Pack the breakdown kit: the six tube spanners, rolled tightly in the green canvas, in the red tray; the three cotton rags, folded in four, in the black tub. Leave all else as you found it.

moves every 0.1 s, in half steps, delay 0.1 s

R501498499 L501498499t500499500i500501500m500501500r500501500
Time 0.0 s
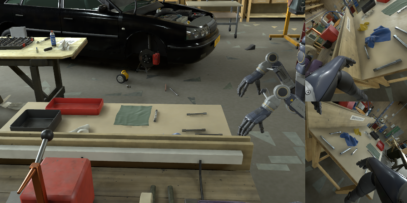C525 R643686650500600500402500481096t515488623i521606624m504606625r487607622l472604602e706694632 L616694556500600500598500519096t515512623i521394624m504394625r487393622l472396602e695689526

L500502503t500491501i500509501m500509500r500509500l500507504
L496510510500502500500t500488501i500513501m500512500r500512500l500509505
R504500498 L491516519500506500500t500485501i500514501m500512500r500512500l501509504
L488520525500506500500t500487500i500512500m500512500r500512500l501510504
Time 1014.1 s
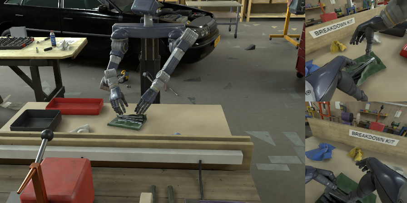C525 R458708653546588486487491401096t513490623i523603625m504605626r487602623l472598605e418707750 L480715671460590519543500590096t515512623i521398626m504394625r487393622l472395602e558616717

Rm500502500r500505499l500506497
Ri499503499
L504498501499504499500
Rt501500500i499500500 L511496497496512496500
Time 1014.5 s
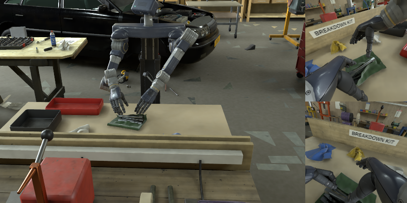C525 R458708653546588486487491401096t514487623i522606624m504606626r487607622l472604602e418707750 L480715672461590519544500590096t515512623i521398626m504394625r487393622l472395602e558616717

L517492491493520496500
L521492489491526495500
L525492491490530493500
L524490489488532492500
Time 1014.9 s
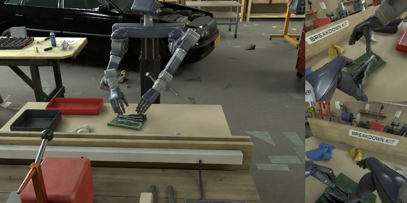C525 R458708653546588486487491401096t515488623i521606624m504606626r487607622l472604602e418707750 L485714669468593520560503580096t515512623i521398626m504394625r487393622l472395602e562617718

L525490488488530492500e521518498
L524490489490530493500e527524498
L524492489490530493500e525528496
L524496489490530493500e521530495
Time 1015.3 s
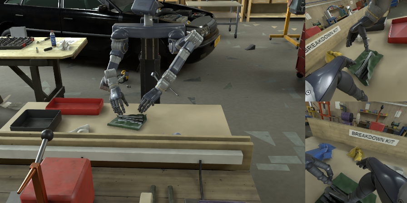C525 R458708653546588486487491401096t515488623i521606624m504606626r487607622l472604602e418707750 L490713666478596518577505564096t515512623i521398626m504394625r487393622l472395602e567621718

L522498491490532493500e520534494
L519502491490532493500e515538492
L519506491490530493500
L519510491490530496500
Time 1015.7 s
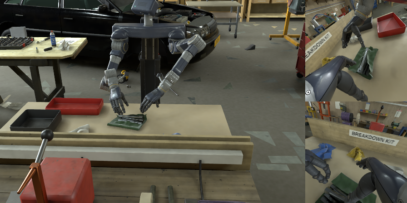C525 R458708653546588486487491401096t515488623i521606624m504606626r487607622l472604602e418707750 L495713663487598515590505543096t515512623i521398626m504394625r487393622l472395602e570628716

L517512491491532498500
L515516492493532496500
L514518494493532496500
L514518494491532498500
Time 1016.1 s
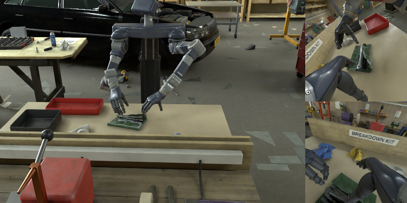C525 R458708653546588486487491401096t515488623i521606624m504606626r487607622l472604602e418707750 L499717661493599511598505520096t515512623i521398626m504394625r487393622l472395602e569635714

L515518492491532498500
L515518492490532496500
L514518494490532496500
L513518495491532498500
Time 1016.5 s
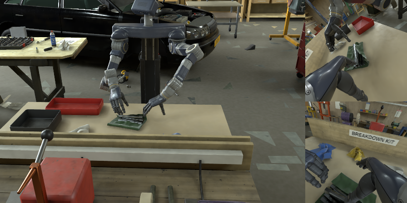C525 R458708653545588486487491401096t515488623i521606624m504606626r487607622l472604602e418707750 L503721658497600505600503495096t515512623i521398626m504394625r487393622l472395602e566641712

L511518497493532496500
L511520497493528496500
L504524498494520497500
L500532500
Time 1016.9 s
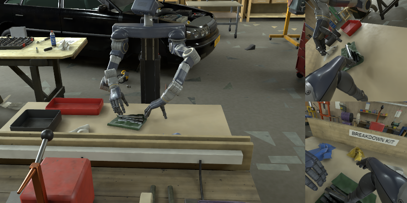C525 R458708653546588486487491401096t515488623i521606624m504606626r487607622l472604602e418707750 L505726657500600501597500474096t515512623i521398626m504394625r487393622l472395602e561647711

L496532502499502499500
L496524504
L497512503
L499504501
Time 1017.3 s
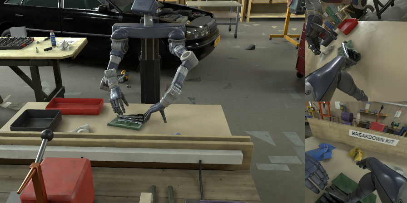C525 R458708653546588486487491401096t515488623i521606624m504606626r487607622l472604602e418707750 L504732657500600500596500473096t515512623i521398626m504394625r487393622l472395602e559651710

hold
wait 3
L502498504
hold
hold
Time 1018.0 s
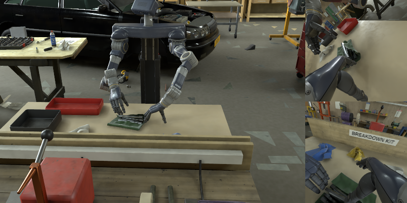C525 R458708653546588486487491401096t515488623i521606624m504606626r487607622l472604602e418707750 L504732657500600500596500474096t515512623i521398626m504394625r487393622l472395602e559651710

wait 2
L499500504
L496504504
L493506505
L492504506499500501500
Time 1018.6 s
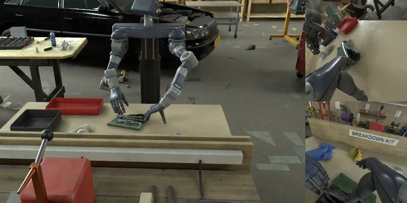C525 R458708653546588486487491401096t515488623i521606624m504606626r487607622l472604602e418707750 L503733657500600500596500474096t515512623i521398626m504394625r487393622l472395602e558652710

L490502507
L489500506
L489498506m500499500
L489498506
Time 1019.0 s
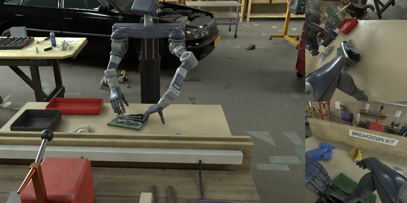C525 R458708653546588486487491401096t515488623i521606624m504606626r487607622l472604602e418707750 L501733658500600500596500474096t515512623i521398626m504394625r487393622l472395602e558652710

L489498506
L489498506
L489498506
L489498506
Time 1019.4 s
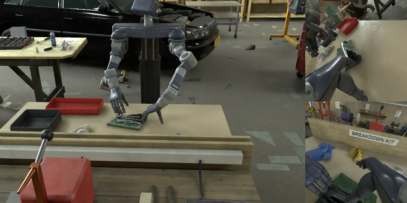C525 R458708653546588486487491401096t515488623i521606624m504606626r487607622l472604602e418707750 L498733659500600500596500474096t515512623i521399626m504394626r487393622l472395602e557652710

L489498506
L490498505
L494498503m499499499
hold
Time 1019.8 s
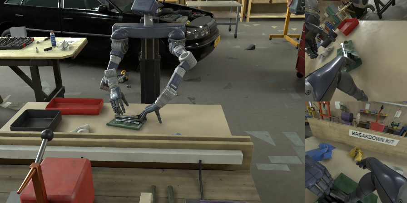C525 R458708653546588486487491401096t515488623i521606624m504606626r487607622l472604602e418707750 L496733659500600500596500474096t515512623i521399626m504394625r487393622l472395602e556651710

hold
hold
Lm500499500
hold
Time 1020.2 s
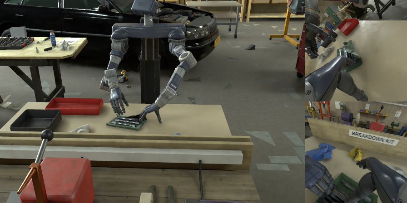C525 R458708653546588486487491401096t515488623i521606624m504606626r487607622l472604602e418707750 L496733659500600500596500474096t515512623i521398626m503394625r487393622l472395602e556651710

Lm501499500
hold
hold
hold
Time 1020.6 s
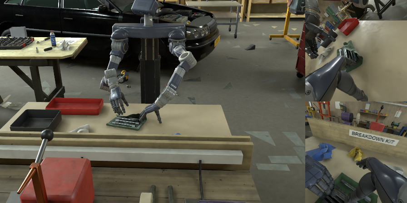C525 R458708653546588486487491401096t515488623i521606624m504606626r487607622l472604602e418707750 L496733659500600500596500474096t515512623i521398626m504393625r487393622l472395602e556651710

Lm500499501
hold
hold
hold
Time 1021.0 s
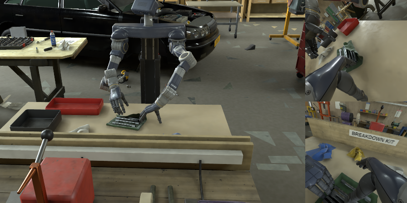C525 R458708653546588486487491401096t515488623i521606624m504606626r487607622l472604602e418707750 L496733659500600500596500474096t515512623i521398626m504393626r487393622l472395602e556651710

R500502503501500501500
R502506504502502504500
R503508506502502504500 Lm500500499
R505508507502502504500
R503510506502502504500 Lm500500499
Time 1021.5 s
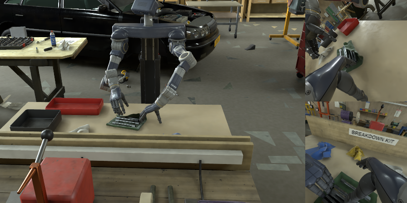C525 R458709653543589486486492401096t515488623i521606624m504606626r487607622l472604602e418708750 L496733659500600500596500474096t515512623i521398626m504393625r487393622l472395602e556651710

R503510506503502506500
R502508507503502506500
R502508507500502506500 L500498503
R503510506500502506500
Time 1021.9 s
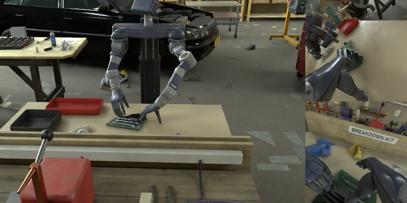C525 R458712654540591487484493401096t515488623i521606624m504606626r487607622l472604602e419708751 L496733659500600500596500474096t515512623i521398626m504393625r487393622l472395602e556651710

R502508504502502504500
R502508504503502506500
R502510507503504506500
R502508507502504504500
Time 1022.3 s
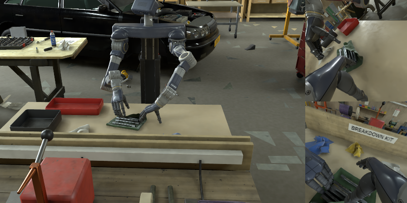C525 R458714655536593488483494402096t515488623i521606624m504606626r487607622l472604602e419708751 L496733659500600500596500474096t515512623i521398626m504393625r487393622l472395602e556651710

R503508506502502504500
R503510506503502506500
R503510506503502506500
R502510504502502504500
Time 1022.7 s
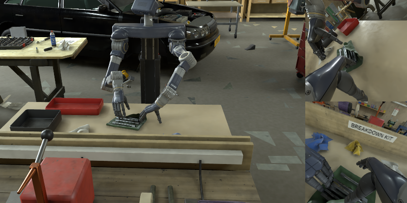C525 R458717656532594489481495402096t515488623i521606624m504606626r487607622l472604602e420709751 L496733659500600500596500474096t515512623i521398626m504393625r487393622l472395602e556651710

R502510504502502504500
R502508507502502504500
R502508507503502506500
R503508506503502506500
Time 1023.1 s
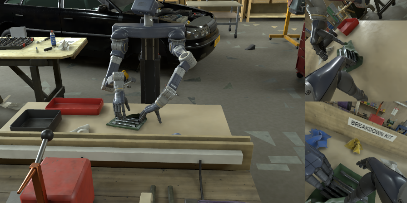C525 R459719657529595490480496402096t515488623i521606624m504606626r487607622l472604602e421709751 L496733659500600500596500474096t515512623i521398626m504393625r487393622l472395602e556651710

R502508504500502506500
R502510504502502504500
R502510507503502506500
R502508507503502506500
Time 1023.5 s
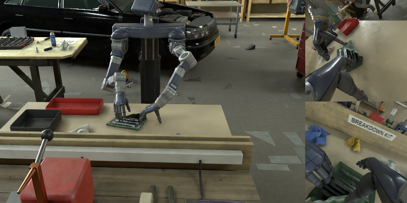C525 R459721657525596491478497402096t515488623i521606624m504606626r487607622l472604602e421709751 L496733659500600500596500474096t515512623i521398626m504393625r487393622l472395602e556651710

R503508506502502504500
R502510504502502504500
R502510504502502504500
R503510506503504506500
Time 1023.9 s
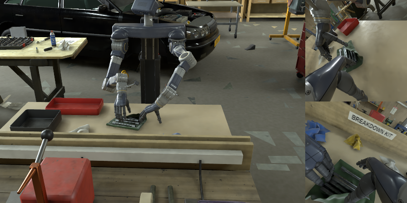C525 R459724658521597493477498403096t515488623i521606624m504606626r487607622l472604602e422709751 L496733659500600500596500474096t515512623i521398626m504393625r487393622l472395602e556651710

R502510507502504507500
R502508507500502506500
R503508506502502504500
R503510506502502504500
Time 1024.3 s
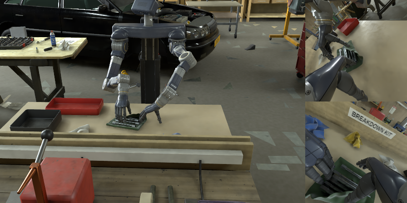C525 R459726659517598493475498403096t515488623i521606624m504606626r487607622l472604602e423710751 L496733659500600500596500474096t515512623i521398626m504393625r487393622l472395602e556651710

R502510504503502506500
R502510504503502506500
R502508504502502504500
R502510507502502504500
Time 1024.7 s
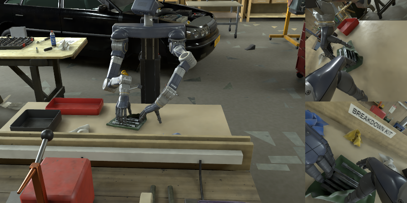C525 R460728660513599495473499404096t515488623i521606624m504606626r487607622l472604602e424710751 L496733659500600500596500474096t515512623i521398626m504393625r487393622l472395602e556651710

R502510507503502506500
R503510506503502506500
R502508504502502504500
R502508507502502504500
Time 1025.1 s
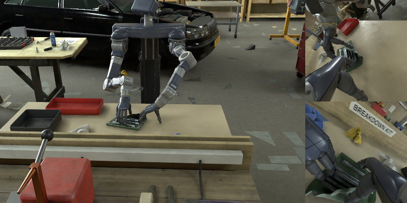C525 R460731661510599497472500404096t515488623i521606624m504606626r487607622l472604602e424710750 L496733659500600500596500474096t515512623i521398626m504393625r487393622l472395602e556651710

R503508508502502504500
R502506510502502504500
R503502511
R505500513
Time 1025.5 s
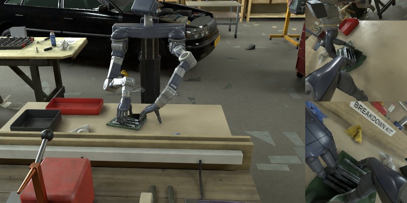C525 R460733662507600498470500405096t515487623i521606624m504607626r487607622l472604602e425710751 L496733659500600500596500474096t515512623i521398626m504393625r487393622l472395602e556651710

R503500514
R502500513
R502498513
R502498513
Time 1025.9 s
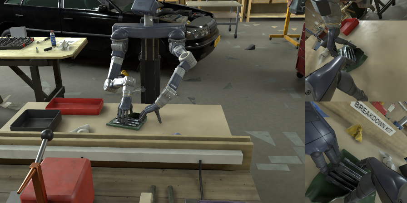C525 R461733665507600498470500404096t515487623i521606624m504607626r487607622l472604602e425711753 L496733659500600500596500474096t515512623i521398626m504393625r487393622l472395602e556651710

R502500513
R502500513
R503498514
R505498513e496498502
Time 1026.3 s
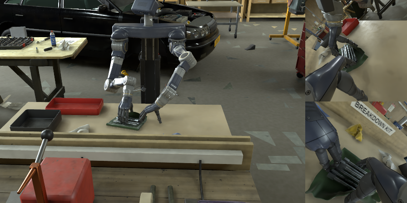C525 R461733667507600498470500405096t515487623i521606624m504607625r487607622l472604602e425712754 L496733659500600500596500474096t515512623i521398626m504393625r487393622l472395602e556651710

R505500513
R503500514m500498499
R503500514m500498500
R503498511i500498500m500498500
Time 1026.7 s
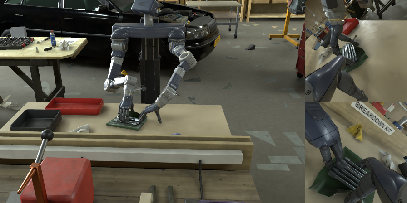C525 R462733669507600498470500405096t515488623i521607624m504607625r487607622l472604602e425713756 L496733659500600500596500474096t515512623i521398626m504393625r487394622l472395602e556651710

R503498508 Lr500499499
Lr500498499
Ri500496501
Ri500496502m500501500
